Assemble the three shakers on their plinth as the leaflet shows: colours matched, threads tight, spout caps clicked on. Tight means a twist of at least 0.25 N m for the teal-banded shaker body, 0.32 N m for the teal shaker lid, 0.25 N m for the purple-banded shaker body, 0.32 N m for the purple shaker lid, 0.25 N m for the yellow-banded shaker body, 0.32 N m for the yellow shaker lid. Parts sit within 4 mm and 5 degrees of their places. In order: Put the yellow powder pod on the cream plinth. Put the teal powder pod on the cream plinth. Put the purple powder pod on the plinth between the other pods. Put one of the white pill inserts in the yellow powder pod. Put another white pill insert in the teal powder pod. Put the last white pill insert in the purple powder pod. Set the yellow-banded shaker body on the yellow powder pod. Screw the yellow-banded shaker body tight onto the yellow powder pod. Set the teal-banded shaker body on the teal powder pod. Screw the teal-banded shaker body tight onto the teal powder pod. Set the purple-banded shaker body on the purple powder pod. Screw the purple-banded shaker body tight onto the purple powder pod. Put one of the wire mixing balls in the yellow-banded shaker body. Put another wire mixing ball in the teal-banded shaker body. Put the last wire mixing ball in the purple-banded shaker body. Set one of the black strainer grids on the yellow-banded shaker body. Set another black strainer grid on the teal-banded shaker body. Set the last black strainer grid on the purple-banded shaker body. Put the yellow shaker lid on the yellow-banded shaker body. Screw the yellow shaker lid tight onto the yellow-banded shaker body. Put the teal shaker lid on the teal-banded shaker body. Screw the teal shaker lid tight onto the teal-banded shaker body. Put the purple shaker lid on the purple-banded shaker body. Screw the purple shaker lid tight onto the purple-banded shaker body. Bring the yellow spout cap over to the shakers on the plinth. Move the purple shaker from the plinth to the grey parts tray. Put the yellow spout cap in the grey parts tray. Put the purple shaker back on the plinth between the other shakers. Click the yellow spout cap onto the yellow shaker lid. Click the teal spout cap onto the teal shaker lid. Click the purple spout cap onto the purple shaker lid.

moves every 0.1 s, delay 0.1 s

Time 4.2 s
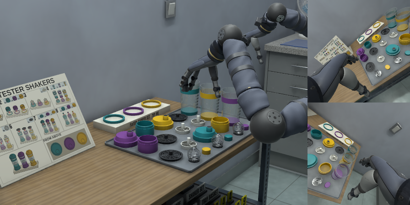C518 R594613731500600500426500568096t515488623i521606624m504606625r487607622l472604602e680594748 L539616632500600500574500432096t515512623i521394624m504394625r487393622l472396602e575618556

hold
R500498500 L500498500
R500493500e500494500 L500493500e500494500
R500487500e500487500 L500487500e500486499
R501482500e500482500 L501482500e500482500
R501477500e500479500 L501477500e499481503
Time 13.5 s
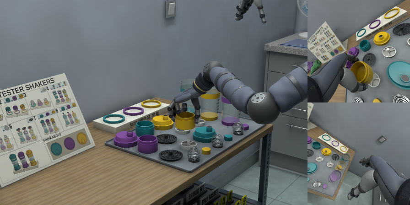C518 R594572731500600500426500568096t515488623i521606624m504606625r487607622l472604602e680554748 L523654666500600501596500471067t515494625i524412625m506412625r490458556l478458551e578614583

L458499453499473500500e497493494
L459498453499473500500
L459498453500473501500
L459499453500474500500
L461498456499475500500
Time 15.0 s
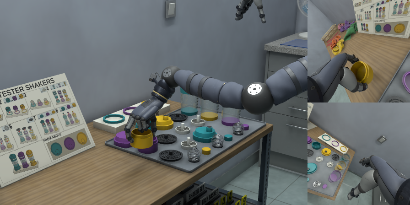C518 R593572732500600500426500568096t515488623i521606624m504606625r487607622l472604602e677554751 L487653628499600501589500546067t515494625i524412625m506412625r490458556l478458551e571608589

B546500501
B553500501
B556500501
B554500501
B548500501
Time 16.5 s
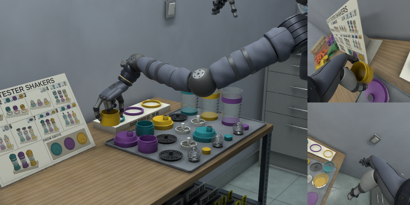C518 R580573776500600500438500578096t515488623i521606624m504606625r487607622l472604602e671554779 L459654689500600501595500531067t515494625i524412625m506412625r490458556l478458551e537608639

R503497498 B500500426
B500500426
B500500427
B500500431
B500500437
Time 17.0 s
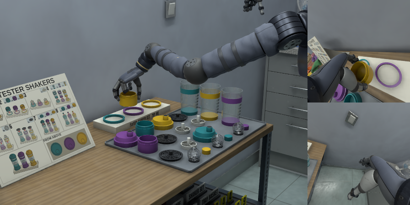C518 R617572795500600500462500592096t515488623i521606624m504606625r487607622l472604602e705554773 L477654745500600501600500504067t515494625i524412625m506412625r490458556l478458551e537608675

B500500446
L500499498 B500500456
R499500499 B500500469
R498500499 L498500498 B500500482
R497500499 Lt501470496i498515500m501516498r500499500
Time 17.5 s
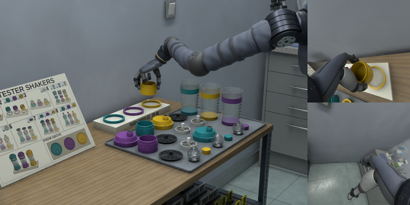C518 R641572801500600500478500598096t515488623i521606624m504606625r487607622l472604602e722554766 L495653775500600501599500487067t515494625i524412625m506412625r490458556l478458551e542608693

L498500498
hold
hold
R501500500
hold
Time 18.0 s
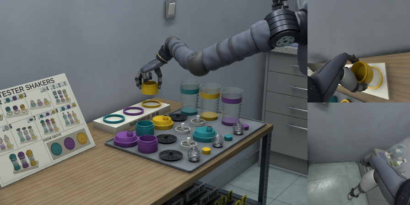C518 R641572801500600500478500598096t515488623i521606624m504606625r487607622l472604602e721554766 L494654775500600501599500487067t515494625i524411626m506412625r490457556l478458551e541608693

hold
hold
L501505501
L503510502499500500500
L503512503
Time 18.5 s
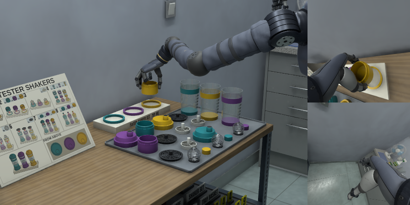C518 R641572801500600500478500598096t515488623i521606624m504606625r487607622l472604602e721554766 L495655776500600501599500487067t515494625i524411626m506412625r490457556l478458551e542609694

L502510503
L502506502
L501502500
hold
hold
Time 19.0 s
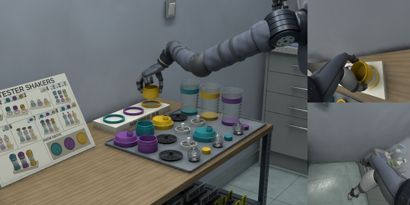C518 R641572801500600500478500598096t515488623i521606624m504606625r487607622l472604602e721554766 L496659776500600500599500487067t515494625i524411626m506412625r490457556l478458551e543610695

L501508500
L501516500
L501518500
L500516500
L500512499501500501500
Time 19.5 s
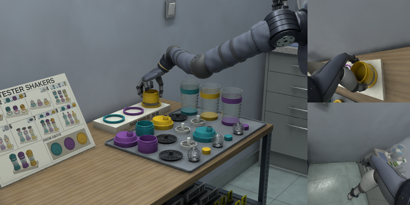C518 R641572801500600500478500598096t515488623i521606624m504606625r487607622l472604602e721554766 L496666777500600500599500487067t515494625i524411626m506412625r490457556l478458551e545612696

L500508499
L500505500
L501504500
L500502500
hold
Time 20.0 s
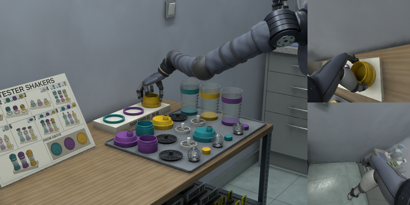C518 R641572801500600500478500598096t515488623i521606624m504606625r487607622l472604602e721554766 L496669777499600501599501487067t515494625i524412626m506412625r490457556l478458551e546613696

hold
Lt501477498i499512500m500512498
Lt500492500i499504500m500504500
Lt500501500i500499500m500499500
Lt500502500i500498500m500498500
Lt500503500i500497500m500497500
Lt500503500i500496500m500496500
Lt500508500i500492500m500493500r500502503l500502503
Lt500506500i500495500r500501503l500501503
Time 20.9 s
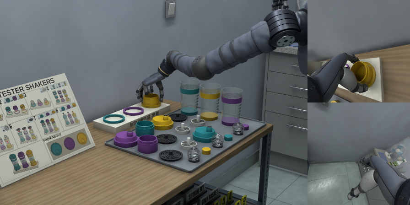C518 R641572801500600500478500598096t515488623i521606624m504606625r487607622l472604602e721554766 L496669777499600501599501487080t515500624i524405626m506406625r490457557l478458552e546613696

Lr500502506l500501504
hold
L500499500l501502504
L500493500r500500502
L500485498r500500502l501501503
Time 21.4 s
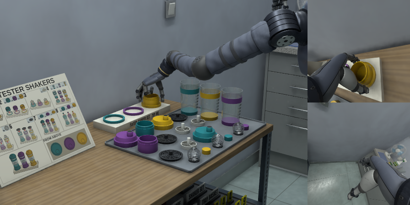C518 R641572801500600500478500598096t515488623i521606624m504606625r487607622l472604602e721554766 L496668776499600501599501487086t515504624i524403626m506403625r490459563l478461558e546613696

L499477489500499500500r500500502
L498474476499498499500t500502500i500497500m500497500r500500502
L496483459500497499500
L495495446500496500500t500502500e478494445
L495501440500496500500
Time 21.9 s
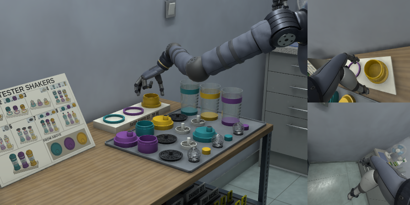C518 R641572801500600500478500598096t515488623i521606624m504606625r487607622l472604602e721554766 L494659760499600501600501491091t515506624i524400626m506400625r490459566l479461559e537611678

L495502443500496499500
L497501457
L499500473499498499500
L500500488
L500501497
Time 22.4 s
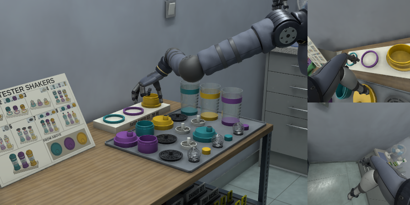C518 R641572801500600500478500598096t515488623i521606624m504606625r487607622l472604602e721554766 L493659740500600500600500496092t515507624i524400626m506400625r490459566l479461559e531604659

L499501499500500500500
hold
hold
hold
Le505510501
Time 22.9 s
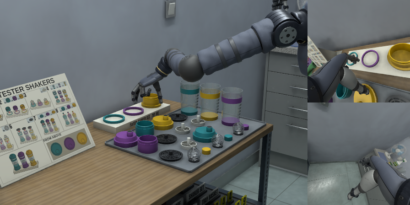C518 R641572801500600500478500598096t515488623i521606624m504606625r487607622l472604602e721554766 L493660740500600500600500496092t515507624i524400626m506400625r490459566l479461559e531604659

Le511522501
Le515527503
Le517528505
L500500500e519528507
Le520528509
